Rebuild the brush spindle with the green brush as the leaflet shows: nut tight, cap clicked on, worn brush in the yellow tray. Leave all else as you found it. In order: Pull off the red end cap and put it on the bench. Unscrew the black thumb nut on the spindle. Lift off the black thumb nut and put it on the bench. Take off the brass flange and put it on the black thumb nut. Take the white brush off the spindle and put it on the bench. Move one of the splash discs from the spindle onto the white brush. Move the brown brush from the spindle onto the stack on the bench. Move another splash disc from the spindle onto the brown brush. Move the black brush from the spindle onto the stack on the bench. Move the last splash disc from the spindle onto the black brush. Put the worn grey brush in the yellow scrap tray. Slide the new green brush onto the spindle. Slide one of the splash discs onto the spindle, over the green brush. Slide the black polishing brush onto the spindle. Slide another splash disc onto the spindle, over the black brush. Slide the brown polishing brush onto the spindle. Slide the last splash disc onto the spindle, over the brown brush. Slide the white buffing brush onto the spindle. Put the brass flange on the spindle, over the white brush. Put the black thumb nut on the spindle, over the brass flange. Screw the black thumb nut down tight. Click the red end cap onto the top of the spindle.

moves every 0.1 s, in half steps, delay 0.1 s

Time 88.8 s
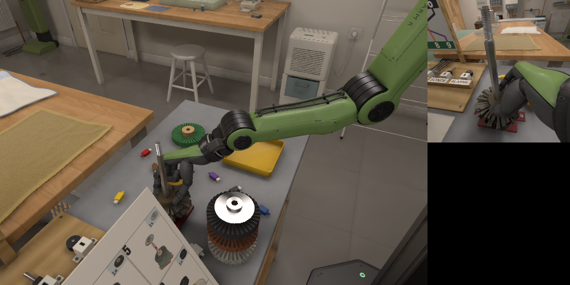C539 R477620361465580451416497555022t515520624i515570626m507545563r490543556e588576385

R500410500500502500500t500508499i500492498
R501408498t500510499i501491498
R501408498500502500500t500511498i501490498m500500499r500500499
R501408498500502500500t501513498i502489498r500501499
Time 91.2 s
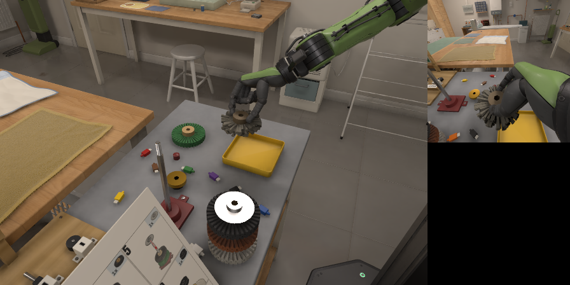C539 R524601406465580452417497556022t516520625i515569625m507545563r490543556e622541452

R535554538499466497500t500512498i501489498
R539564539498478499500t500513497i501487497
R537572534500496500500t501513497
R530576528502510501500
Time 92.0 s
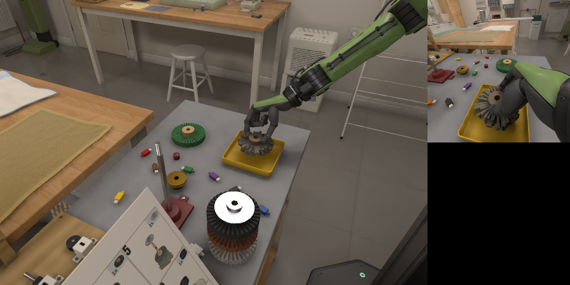C539 R535628417468580450414498551021t516521624i514569625m507545563r490543556e631549444

R500534500
R500516500502504501500
R500506500
hold
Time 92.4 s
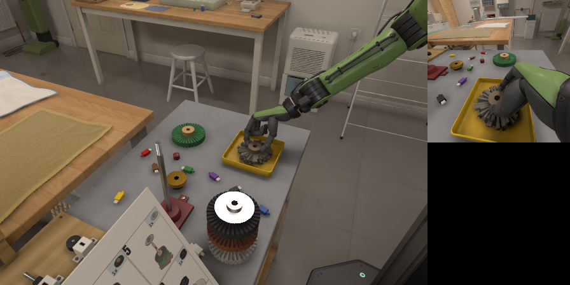C539 R535635417466580451416498555022t516521624i514569625m507545563r490543556e632557437

hold
R500500500500500500500t500506499i501494499
Rt499500500i500500501
R502498501t500499500i500502500
R502494501t500498500i500503500
R500486500500498500500t500497500i500503499
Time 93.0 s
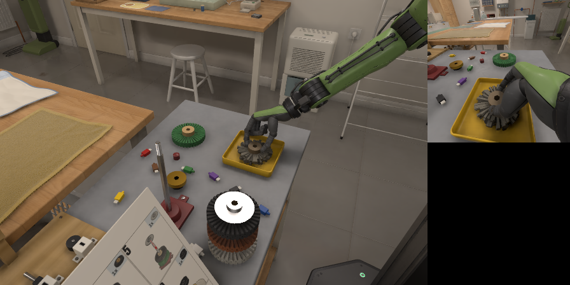C539 R535635417466580451416498555024t516519624i514571626m507545563r490543556e632557437

R498476499500496500500t500492500i500509500m500499503r500499502
R493472502503498499500t499489500i500513500m500499507r500498506
R483470507506502496500t499492500m500498507r500497507
R466476513512514491500m499500506r500498506
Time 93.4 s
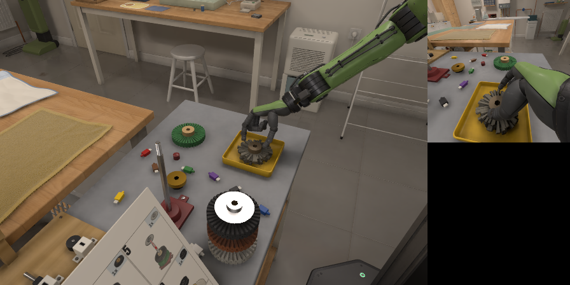C539 R534630418467581452416498554038t515510624i514582626m507544568r490542560e632554441

R449482518519524488500m499500505r500499504
R435488522522534485500i501500500r500500503
R427490527524538479500m500500502
R413492531529534472500t500501500
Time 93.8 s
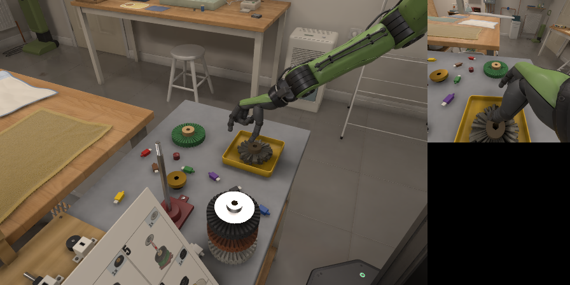C539 R523627423468590470428497569042t515508624i515585626m506543574r490540565e625557439

R397494538531524466500
R392496540532502465500
R397496540530482464500
R408498539528466468500
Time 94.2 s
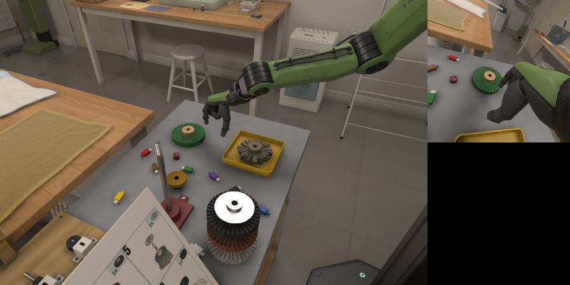C539 R503627431488599494434496575041t515508624i515585626m506544574r490540566e602567425

R417500536528458474500
R432506531524454481500
R444512525521458488500
R467520516513470494500
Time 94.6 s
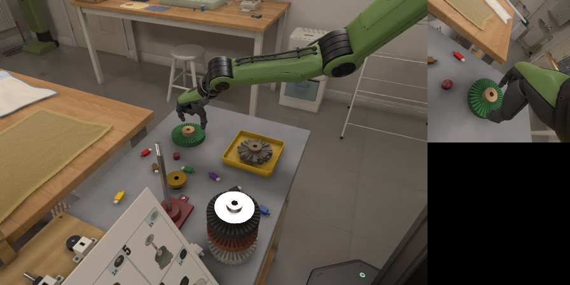C539 R487628438505599512415498552041t515508624i515585626m506544574r490540566e579565416

R486522510505484498500
R499514504502494501500
R501504503
hold
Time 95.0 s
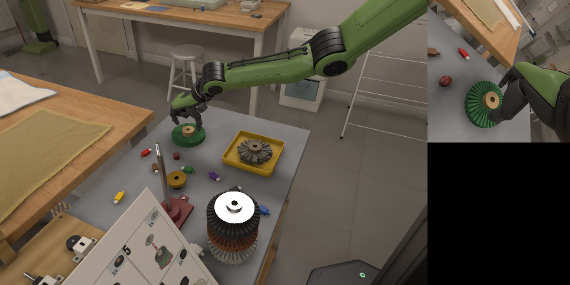C539 R483631440505598517410497542041t515508624i515585626m506544574r490540566e574563414

hold
R501506498500498500500t500504500i500496500
R501512498500494500500t500505500
R501514498501494498500i500496500
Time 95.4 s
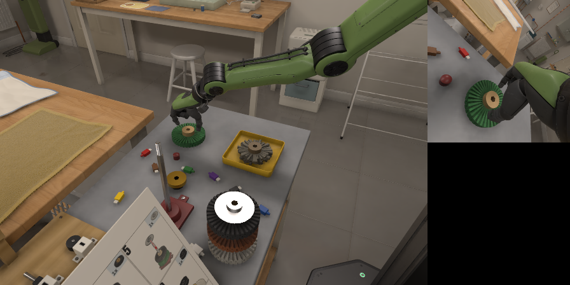C539 R484632440505598517409497542038t515510624i515583626m506544574r490540566e574563414

R501512498501494498500t500503500i500497500
R501512498500496500500t501511499i501489499m500500498r500500498e496494494
R502512501500496500500t500502500i500497500m500500501r501500500
R502506501t500499500i499502500m500500501r500500501
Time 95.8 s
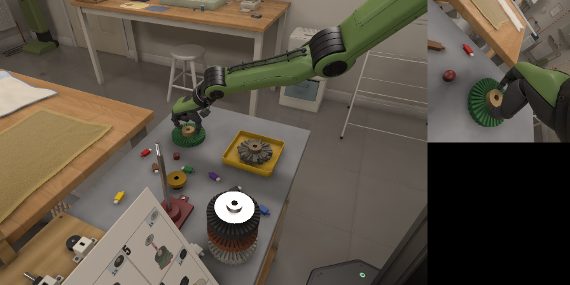C539 R484635440505598518408497538026t515518624i516575625m506544573r490540565e573563413

Rr500500501
hold
hold
Rt500505500i500496500
Rt500506500i500495500
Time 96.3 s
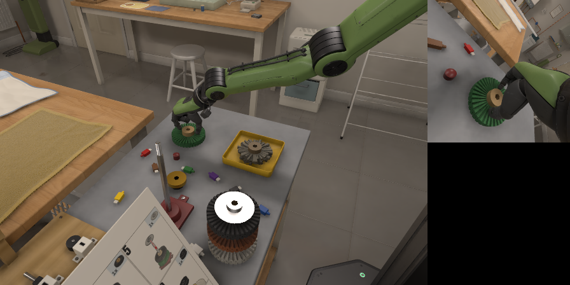C539 R484635440505598518407497538031t515515624i515579625m506544574r490540566e573562412

Ri500495500
R500500500t500504500i500494500
Rt500504500i500495500
Ri500494500
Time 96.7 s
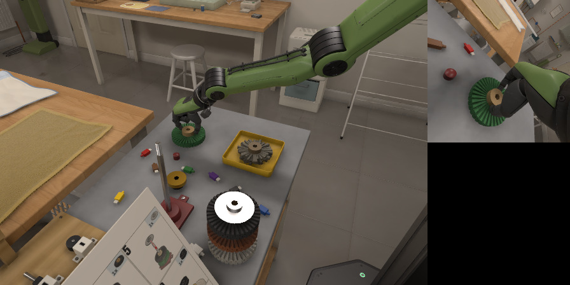C539 R484635440505598518407497538022t515521624i515573626m506543574r490540566e573562412

Rt500500499i500497500
Rt501503499i501495499m500500498r500500498
Rm500500497r500500497
Rt500506500i500494499m500500497r500500497
Ri500495499m500500497r500500497
Rt500505499m500500497r500501498
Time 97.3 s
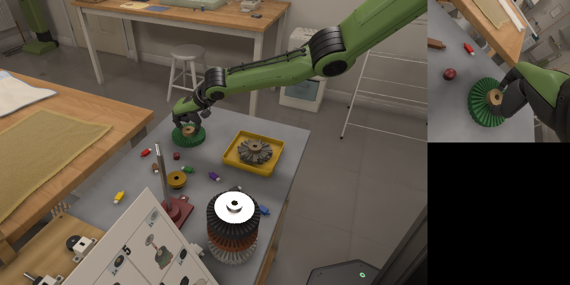C539 R484636440505598518407497538022t515521624i515571625m506544572r490540563e573562412

Rt500505499r500501498
R500500500499502502500
R501500503492516506500
R502500505481532510500
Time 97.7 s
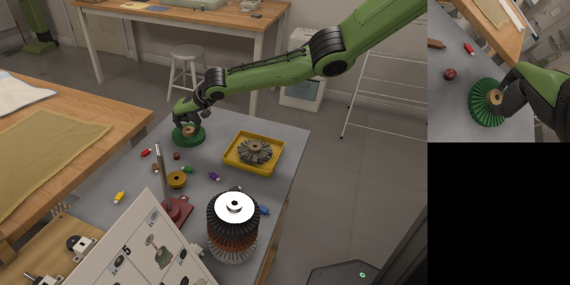C539 R484636440504598517408497539021t515521624i515571625m506544569r490541561e573562412

R502500505476542515500
R502500505474544518500
R504500506473544522500
R505500504474542525500
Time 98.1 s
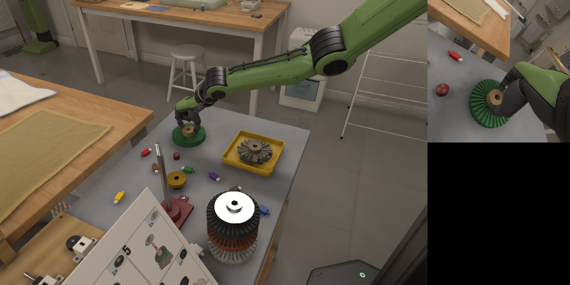C539 R484636440497600502422497562021t514521624i515571625m506543569r490541561e573562413

R507500505474538531500
R509502505472534537500
R509504505470524542500
R509506505471514545500
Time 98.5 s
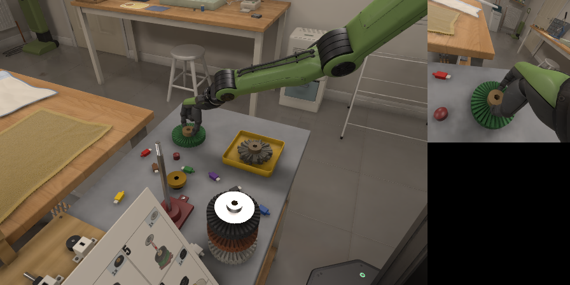C539 R484635440474595486443497582021t514521624i515571625m506543569r490541561e580565416

R507506505475506542500t502504500m500500499
R504506506479500535500
R501504504488500523500
R499502504495500509500
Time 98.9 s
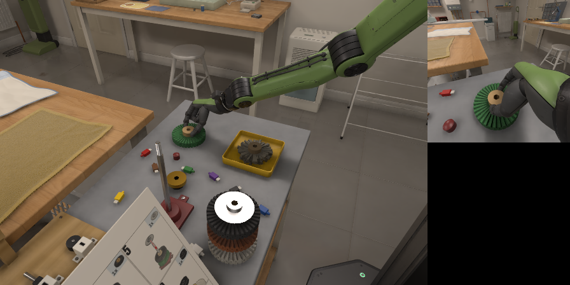C539 R485636440445578470450497586021t516521624i515571625m506544568r490541561e588566420

hold
R497500501
Rt499507499i501494499
Rt499512498i501489498m500501499r500500499
Rt500514497i502487497m500501498r500501498
Rm500500497r500501497
Rt500512498i502489498m500500497
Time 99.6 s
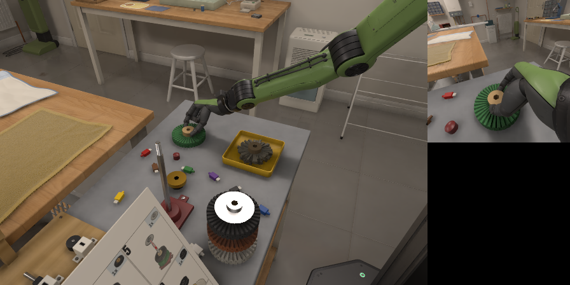C539 R485636440443577469450498587021t516522624i515571625m506544567r490542560e588566419

Rt499511498i501489498r500501498
Rm500501498r500501498
hold
R499498502
R499494502
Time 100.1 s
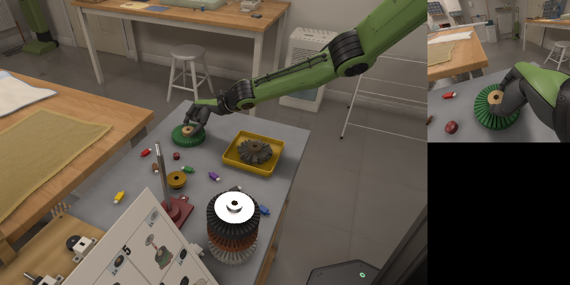C539 R485636440443577469450498587021t516522624i515571625m506545563r490543556e588566419

R499484502t500512497i502488497
R500468500500502500500
R501440498500504500500t501513497i502487497
R502414494500508500500t501514497
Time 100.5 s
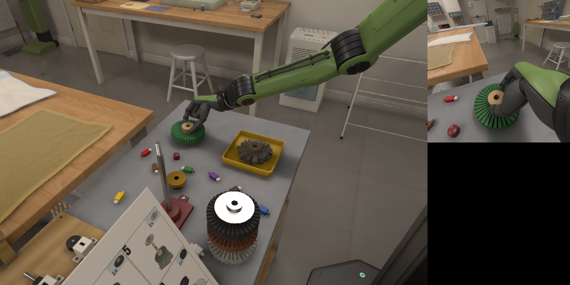C539 R485629441443577471452497587021t515522624i515570625m506545563r490543556e592565423

R500394487500510500500
R499386474500512500500
R496388456500510500500
R496394439500508500500
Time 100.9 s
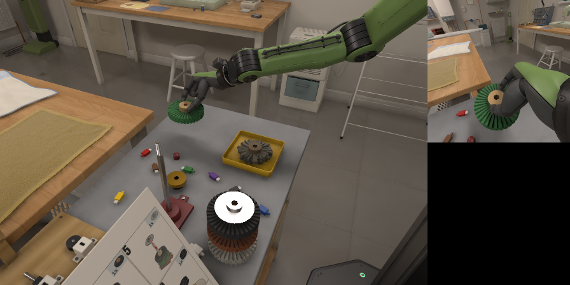C539 R484605436441577476459497591021t514522624i515570625m506545563r490543556e597561431

R494404421
R492412408498496499500
R491428395498488499500
R489436388498482499500
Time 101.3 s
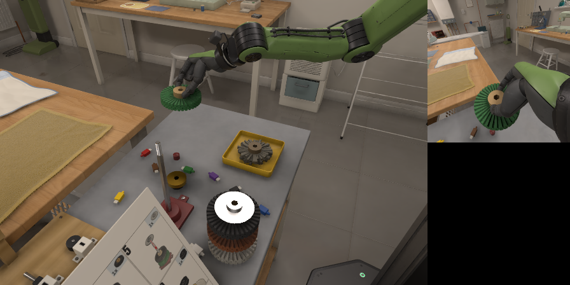C539 R483587418442577474457498590021t514522624i515570625m506545563r490543556e593563427

R486444383498478499500
R486448383500474500500t502514497
R486454383500474500500
R488456385498474499500
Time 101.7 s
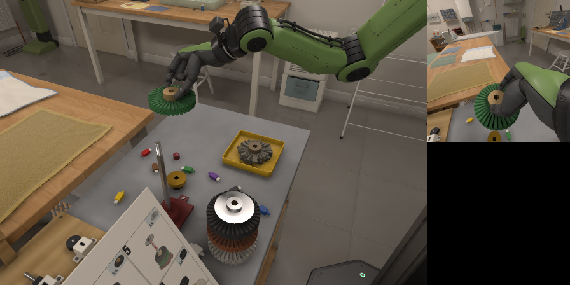C539 R481575393447577464442498582021t515522624i515570625m506545563r490543556e586569412

R488460390498474499500
R489468399500474500500
R490484407500474500500
R491498416500478500500
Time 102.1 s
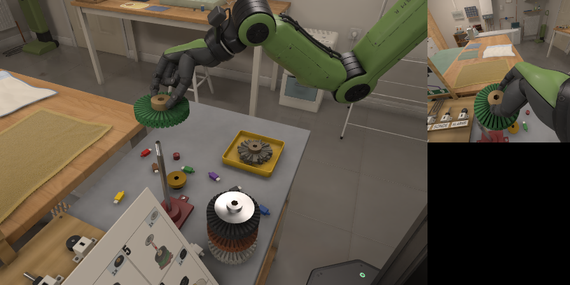C539 R479569372456577455428499569021t515522624i515570625m506545563r490543556e579572394

R493514436498482499500
R495524456499488502500
R498528476499492502500
R501524492
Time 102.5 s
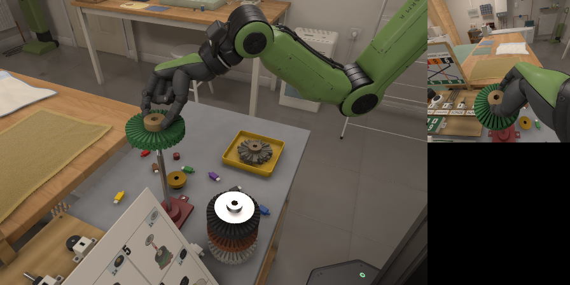C539 R478573361460577450421499562021t515522624i515570625m506545563r490543556e580573387

R501514498
hold
Rt503514497
hold
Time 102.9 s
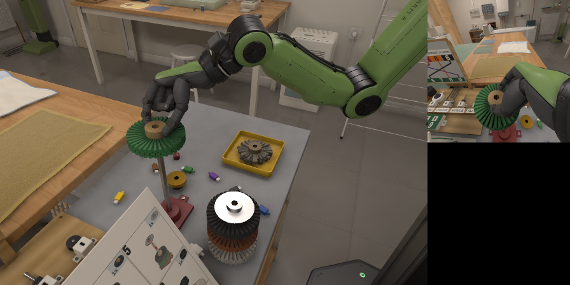C539 R478575361460577450421499561021t515522624i515570625m506545563r490543556e581574387

hold
hold
R501502503499502497500
R499504502498504495500
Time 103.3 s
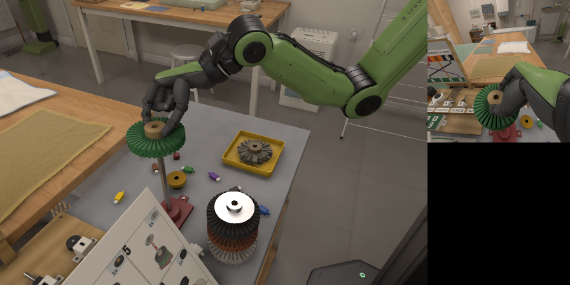C539 R478575361460577450421499561021t516522624i515570625m506545563r490543556e581574387

R499510502499502496500
R500516500
R500526500
R500534500
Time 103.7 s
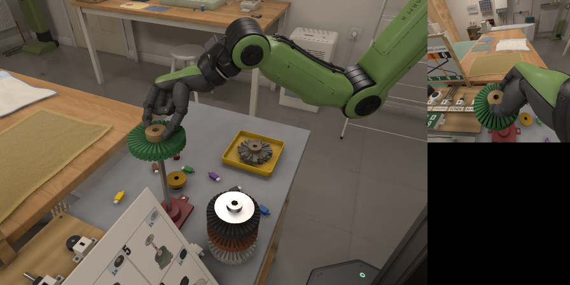C539 R478578362462577450422501562021t516522624i515570625m506545563r490543556e581574387

R500540500500500500500
R500540500500498500500
R500538500
R500540500
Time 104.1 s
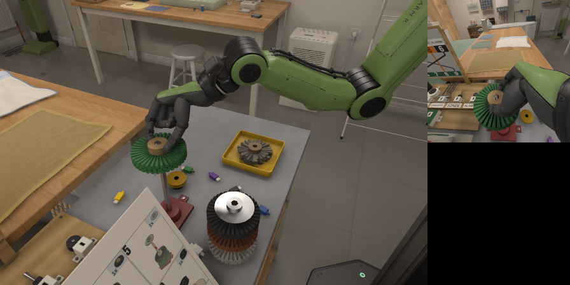C539 R478587362462578449421502561021t516522624i515570625m506545563r490543556e584575387

R500558500500498500500t500513497
R500576500502496501500
R500588500502496501500
R499592502
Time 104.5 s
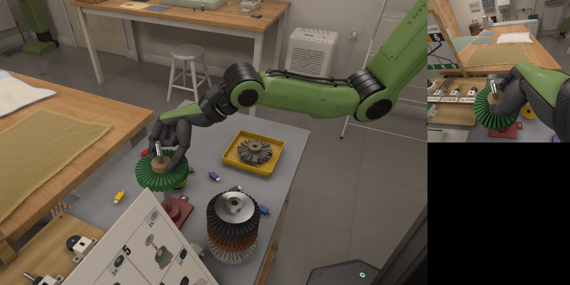C539 R478600361463578449420501560021t516522624i515570625m506545563r490543556e587576386

R499592502502496501500
R500590500
R500582500503498499500
R499570502501498498500
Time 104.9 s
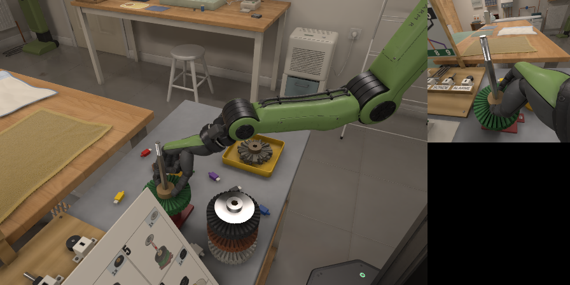C539 R478619361464578449418501558021t515522624i515570625m506545563r490543556e588577385

R501548503
R502528501
hold
hold
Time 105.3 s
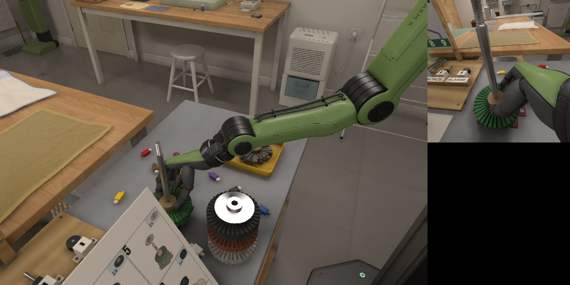C539 R478628361465579449418501557021t515522624i515570625m506545563r490543556e587576384

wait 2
Rt500507499i500494499
Rt500501500i499500500
R500498500t500498500i500501500
R500496500t500497500i500503500
R500486500t500496500i501504500
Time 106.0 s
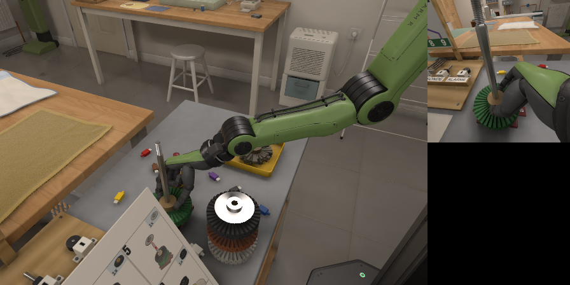C539 R478628361465579449418501557024t515520624i515572625m506545563r490543556e587576384

R501474503t500493500i500508500m500499503r500499502
R506460508500502500500i500507500m500499507r500498506
R512450515500504500500m500498507r500497507
R515450518499504502500i500502500m500500506r500498506
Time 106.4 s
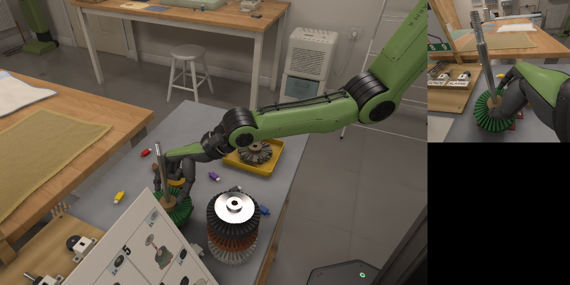C539 R479622363465579450419501558034t515513624i515580625m506544568r490541560e588576385

R517454519499504502500m500500505r500499504
R527448520500504500500i500501500r500500503
R539438516500504500500
R552436502499502502500
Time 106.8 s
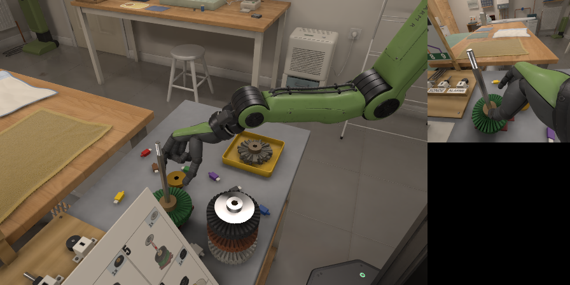C539 R485609368462579451421500561035t515512624i515581625m506543574r490540566e595578392

R564446482497496503500
R574466454496490505500
R578484430496484505500
R577496419496482505500
